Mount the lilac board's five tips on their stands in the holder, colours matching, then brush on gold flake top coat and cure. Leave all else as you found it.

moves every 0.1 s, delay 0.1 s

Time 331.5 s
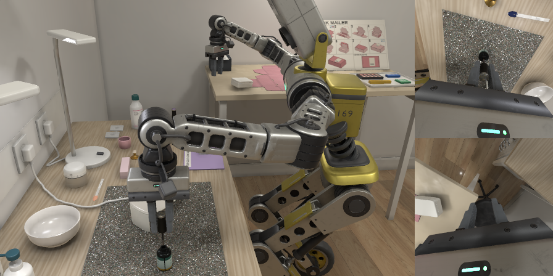C524 R509599637500600500438500422035e570576659 L476612391500600500400500492018e544573407

hold
hold
hold
hold
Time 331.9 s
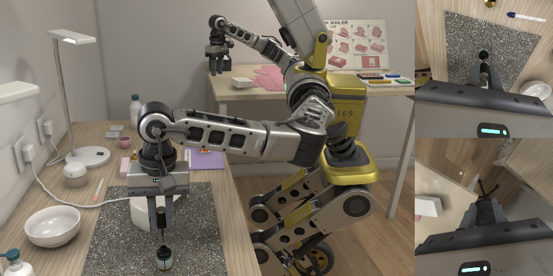C524 R509599637500600500438500422035e570576659 L476611391500600500400500492018e544573407

hold
hold
hold
L500495503
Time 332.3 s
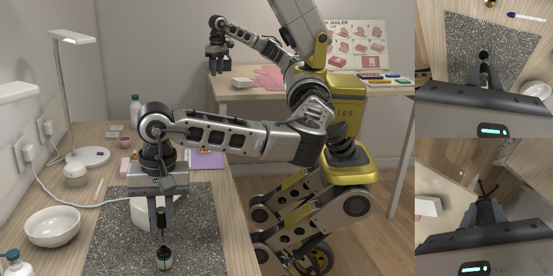C524 R509599637500600500438500422035e570576659 L476611391500600500400500492018e544573407

L501491508
L503492522500500501500
L506496537500499502500
L507498550500499503500
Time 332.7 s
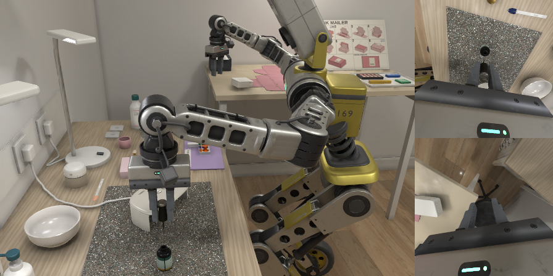C524 R509599637500600500438500422035e570576659 L477608398499600499400499492018e547574406

L508499559501500503500
L509500563501500503500
L509500564501500503500
L509500565501500502500
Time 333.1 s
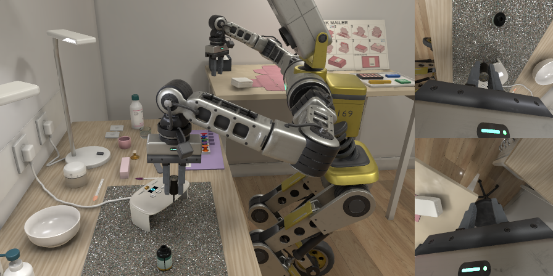C524 R509599637500600500438500422035e570576659 L481608423494600499401494492018e549577405

L509500565500500502500
L509500564500500503500e486486506
L509501564501500503500e483481508
L509500565501500503500
